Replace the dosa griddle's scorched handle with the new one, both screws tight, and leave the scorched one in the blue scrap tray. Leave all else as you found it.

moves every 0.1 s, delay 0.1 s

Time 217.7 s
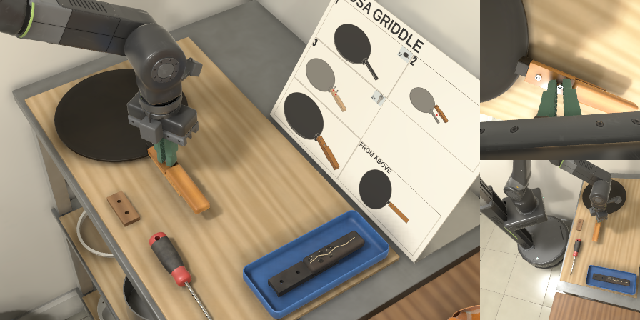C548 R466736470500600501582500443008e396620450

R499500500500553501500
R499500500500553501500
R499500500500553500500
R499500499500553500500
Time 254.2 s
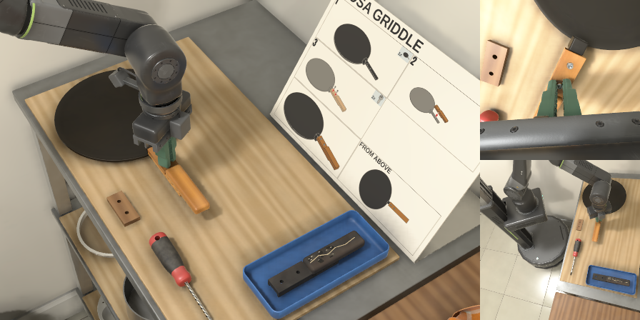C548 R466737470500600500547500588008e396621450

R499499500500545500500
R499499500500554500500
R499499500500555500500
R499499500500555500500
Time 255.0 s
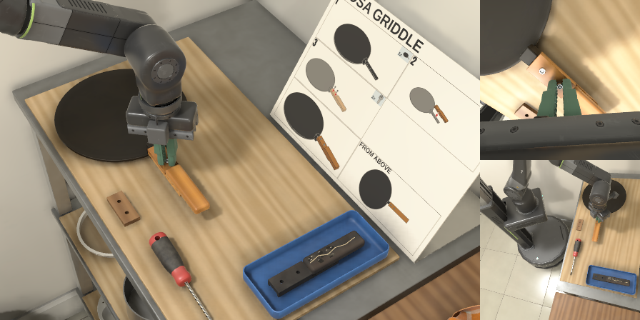C548 R466737470500600500597500476008e396620450

R499499500500555500500
R499499500500555500500
R499499500500555500500
R499499500500555500500
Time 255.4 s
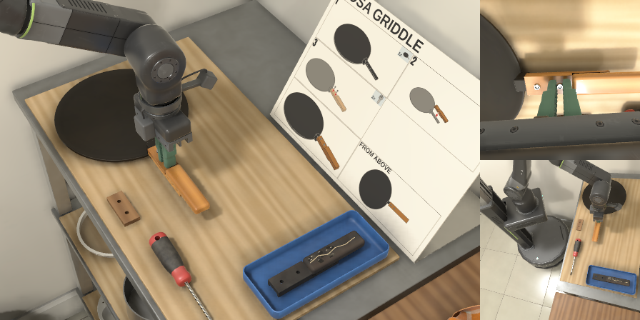C548 R466737470500600500549500413008e396621450

R499499500501555500500
R499499500501554500500
R499499500500554500500
R499499500500555500500
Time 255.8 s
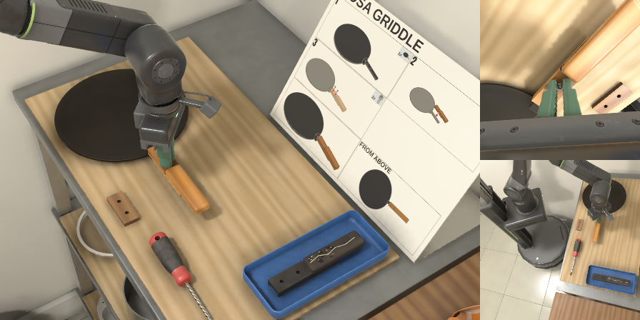C548 R466737470500600500472500404008e396621450

R499499500500555500500
R499499500500555500500
R499499500500553500500
R499499500500541500500
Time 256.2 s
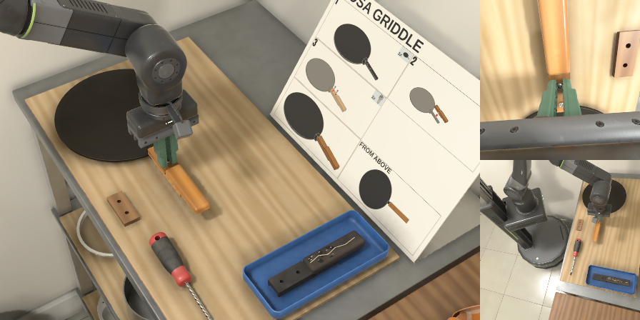C548 R466737470499600500411499454008e396621450

R499499500500526499510
R499499500500513499506
hold
hold
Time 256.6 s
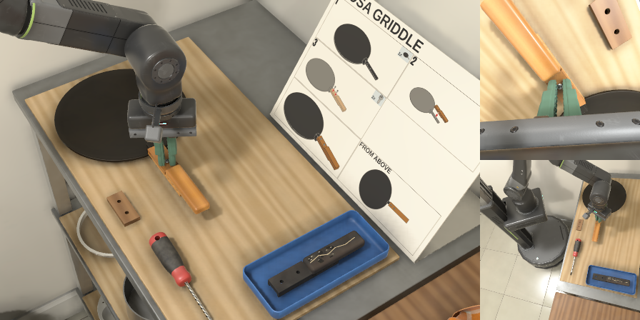C548 R466737470500600500400500496008e396621450

hold
R498495499
R498492499500496500500
R499494500500477500500
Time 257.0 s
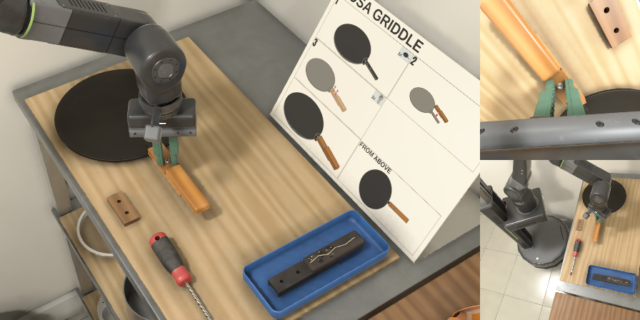C548 R466736470500600500400500496014e395620450

R499498500500457500500
R499499500500447500500
R499499500500446500500
R499499500500445500500
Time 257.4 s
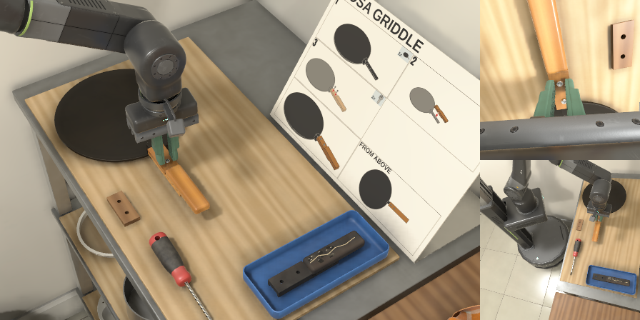C548 R466735470500600500415500447014e395620450

R499499500500445500500
R499499499500445500500
R499499499500445500500
R498499500500445500500
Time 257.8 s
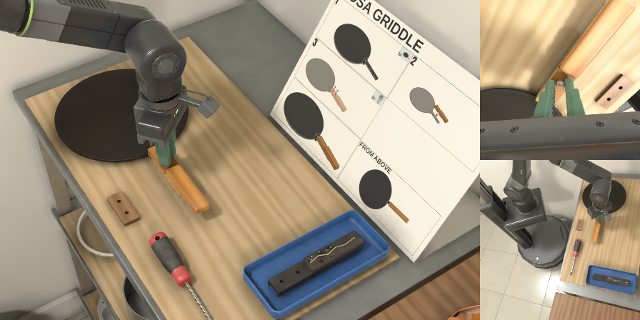C548 R466735470500600500480500402014e395620450

R498499500500445500500
R499499500500445500500
R499499499501445500500
R499499499501445500500
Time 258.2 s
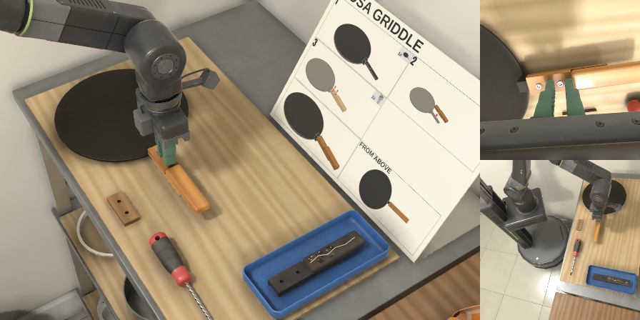C548 R466735470500600500557500418014e395620450

R499499500500446499500
R499499500500446499500
R498499500500445500500
R499499499500445500500
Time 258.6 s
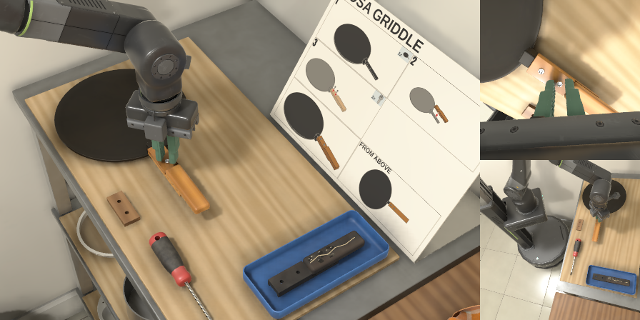C548 R466735470500600500599500484014e395620450

R499500500500445499500
R499500500500445499500
R498499500500447500500
R498501500500459500500
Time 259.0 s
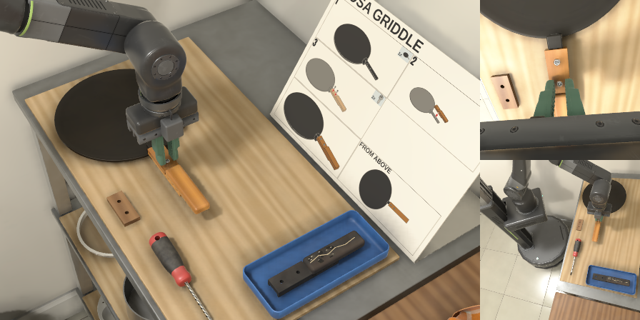C548 R466735470500600500580500561014e395620450

R499504500500474500500
R499504499500488500500
R499503499500496500500
hold
